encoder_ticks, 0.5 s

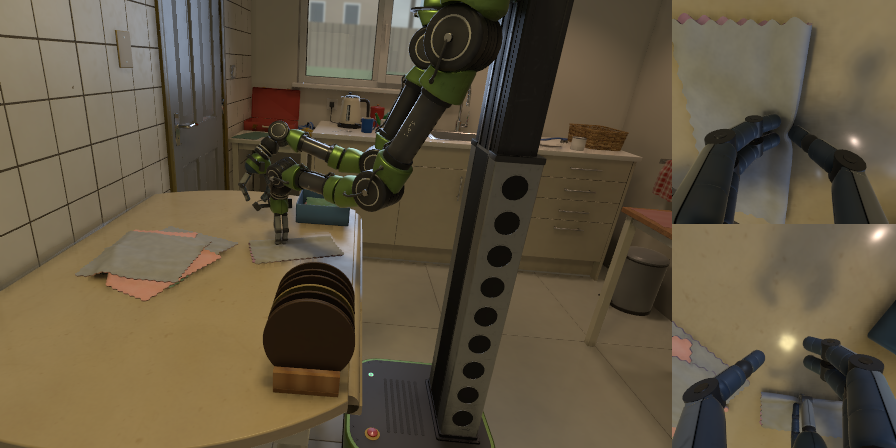R joints 10 14 93 29 -73 138, 615 -252 885, 6 4 -100, -84 -54 -8, 41, tips 0 -30 145, 12 29 147, -12 29 147. L joints -36 20 72 17 -66 145, 502 -107 795, -7 16 -99, 38 -91 -17, 7, tips 0 13 145, 12 -12 146, -12 -11 146. Torso joints 656. Base. Camera 273 1120 1342, 4 -93 -36, -100 -6 6
2157,2205,3102,2383,1220,3615,41,0,-30,145,12,29,147,-12,29,147,1637,2271,2864,2239,1298,3699,7,0,13,145,12,-12,146,-12,-11,146,656,0,0,2048

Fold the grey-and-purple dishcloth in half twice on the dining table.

2214,2053,3315,2460,1055,3490,27,0,-19,144,12,20,145,-12,20,146,1637,2271,2863,2239,1299,3699,8,0,13,145,12,-12,146,-12,-11,146,656,0,0,2048
